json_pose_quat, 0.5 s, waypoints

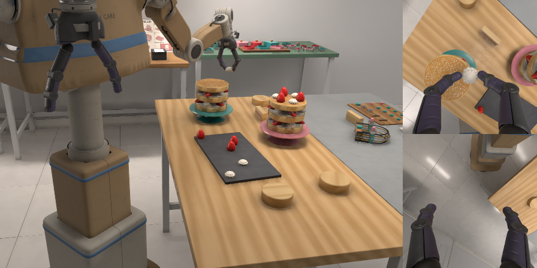R 365 -249 1301, 0 0 -100, 0 100 0, 126, tips 0 -74 146, 0 74 147. L 2 785 1108, 1 25 -97, 100 0 1, 30, tips 0 23 146, 0 -23 147. Base. Camera 941 -661 1522, -55 73 -40, 79 61 3
{"right": {"position": [0.365, -0.249, 1.301], "rotation": [0.001, 0.000, -1.000, 0.001], "gripper": 0.126, "thumb": [0.000, -0.074, 0.146], "index": [0.000, 0.074, 0.147]}, "left": {"position": [0.002, 0.785, 1.108], "rotation": [0.083, -0.702, -0.702, -0.092], "gripper": 0.030, "thumb": [0.000, 0.023, 0.146], "index": [0.000, -0.023, 0.147]}, "base": [0.000, 0.000, 0.000]}

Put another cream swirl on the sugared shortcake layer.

{"right": {"position": [0.366, -0.249, 1.300]}, "left": {"position": [-0.036, 0.793, 1.047], "rotation": [0.075, -0.685, -0.722, -0.068], "gripper": 0.015, "thumb": [0.000, 0.020, 0.145], "index": [0.000, -0.019, 0.146]}}
